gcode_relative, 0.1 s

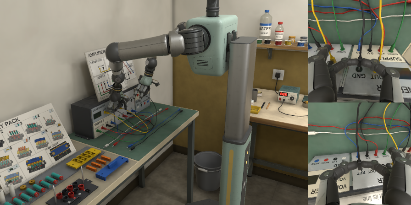R 553 -118 165, 24 13 -96, -2 99 13, 5, tips 0 -13 129, 23 77 145, 0 10 130, -23 77 146. L 616 118 134, 24 -6 -97, 12 99 -3, 6, tips 0 13 129, 23 -76 145, 0 -10 129, -23 -77 145. Base. Camera -407 1434 815, 46 -81 -36, -88 -48 -3

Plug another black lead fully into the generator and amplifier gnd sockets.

T1 G91 G1 X0.0 Y0.0 Z0.0 A0.0 B0.0 C0.0 S0.0
T2 G91 G1 X3.7 Y-0.1 Z-2.2 A0.0 B0.0 C0.0 S0.0
